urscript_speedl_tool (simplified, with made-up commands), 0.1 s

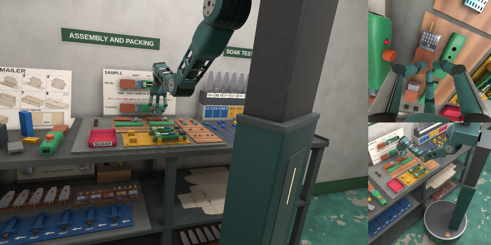R -126 278 1182, -1 100 0, 14 0 -99, 16, tips 0 -17 152, 14 8 152, -14 8 153. Base. Camera 357, 2 27 96, 100 -8 0

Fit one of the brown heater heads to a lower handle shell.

speedl(in_tool([0.000, 0.001, 0.004, 0.00, 0.00, 0.00]), a=5)
rq_move(227)
set_thumb([0.000, 0.000, 0.000])
set_index([0.000, 0.000, 0.000])
set_middle([0.000, 0.000, 0.000])
set_base([0.000, 0.000, 0.00])
